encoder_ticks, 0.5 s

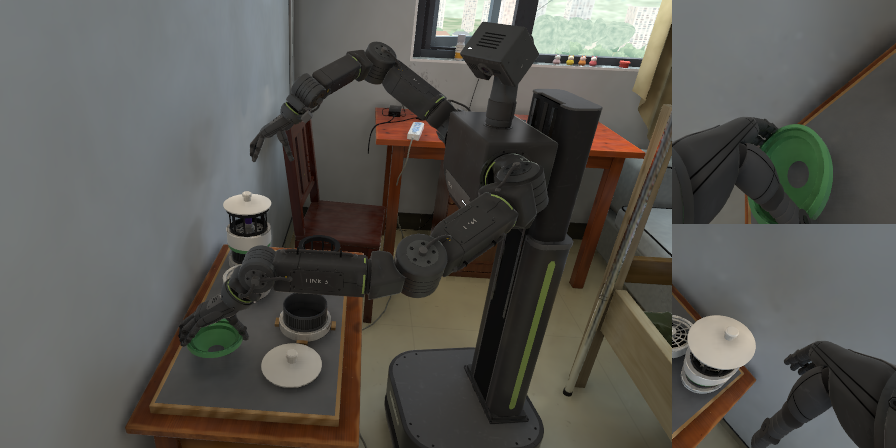R joints 129 34 -124 95 -91 57 -119, 601 -149 284, 0 0 -100, 100 0 0, 81, tips 13 -10 103, 18 89 104, 3 90 105, -11 90 102, -24 88 86. L joints 68 35 -58 48 63 -54 3, 714 328 76, 0 0 -100, -99 10 0, 81, tips 14 20 98, 18 -100 98, 3 -100 101, -11 -97 98, -23 -89 85. Torso joints 620. Base. Camera 572 1109 742, -11 -88 -46, -99 10 3
3515,2432,639,3124,1013,2700,690,81,13,-10,103,18,89,104,3,90,105,-11,90,102,-24,88,86,2824,2444,1383,2596,2765,1433,2079,81,14,20,98,18,-100,98,3,-100,101,-11,-97,98,-23,-89,85,620,0,0,2048

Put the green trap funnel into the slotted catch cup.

3514,2432,639,3123,1012,2699,690,81,13,-10,103,18,89,104,3,90,105,-11,90,102,-24,88,86,2761,2653,1369,3098,2712,1317,2376,81,12,8,102,18,-88,103,4,-92,103,-10,-93,100,-24,-90,84,620,0,0,2048
